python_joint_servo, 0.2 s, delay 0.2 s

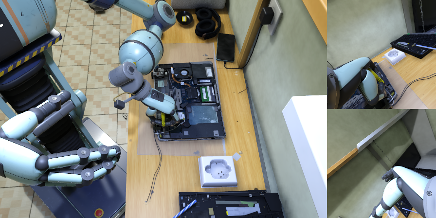R joints 63 36 -30 126 -118 72 -74, 505 -36 493, 7 94 -32, 99 -10 -8, 96, tips 15 -12 123, 21 106 124, 4 106 125, -13 107 122. L joints 26 48 -56 136 3 -103 98, 429 219 74, 17 -6 -98, -81 -58 -10, 1, tips 18 -34 106, 19 -56 108, 6 -45 63, -10 -43 56. Torso joints 487. Camera 707 -103 814, -36 41 -84, 74 67 1
right.servo_j([1.100, 0.630, -0.518, 2.208, -2.060, 1.252, -1.292])
right.gripper.move(0.096)
right.move_thumb(0.015, -0.012, 0.123)
right.move_index(0.021, 0.106, 0.124)
right.move_middle(0.004, 0.106, 0.125)
right.move_ring(-0.013, 0.107, 0.122)
left.servo_j([0.445, 0.840, -0.977, 2.372, 0.056, -1.791, 1.711])
left.gripper.move(0.001)
left.move_thumb(0.018, -0.034, 0.106)
left.move_index(0.019, -0.056, 0.108)
left.move_middle(0.006, -0.045, 0.063)
left.move_ring(-0.010, -0.043, 0.056)
torso.move(0.487)

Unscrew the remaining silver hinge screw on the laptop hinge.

right.servo_j([1.101, 0.629, -0.520, 2.208, -2.062, 1.254, -1.290])
left.servo_j([0.422, 0.858, -0.980, 2.384, 0.019, -1.761, 1.735])
left.gripper.move(0.002)
left.move_thumb(0.018, -0.033, 0.106)
left.move_index(0.019, -0.057, 0.108)
left.move_middle(0.006, -0.044, 0.063)
